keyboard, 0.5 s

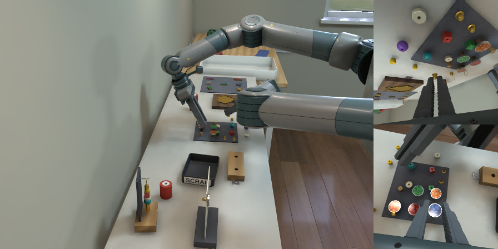R 68 648 1272, 47 88 -6, -9 -2 -100, 28. L 181 645 1356, -45 62 64, -82 0 -57, 8. Base. Camera 722, 0 46 89, 100 -1 0

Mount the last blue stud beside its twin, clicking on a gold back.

R> d16 r18 s18 k4 q5 j17 x28 L> a13 r47 s111 k7 q4 l6 x8
